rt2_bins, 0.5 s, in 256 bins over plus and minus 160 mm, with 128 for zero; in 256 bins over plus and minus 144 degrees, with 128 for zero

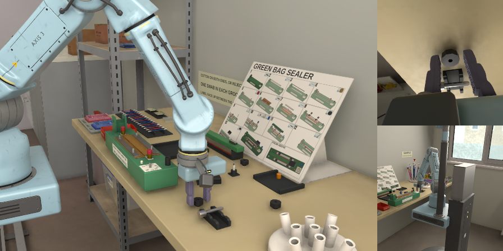R 441 -295 20, 0 0 -100, 100 3 0, 32. Base. Camera 79 -977 417, 44 85 -28, 89 -46 0

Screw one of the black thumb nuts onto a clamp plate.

0 130 128 127 128 128 128 255 128 128 128
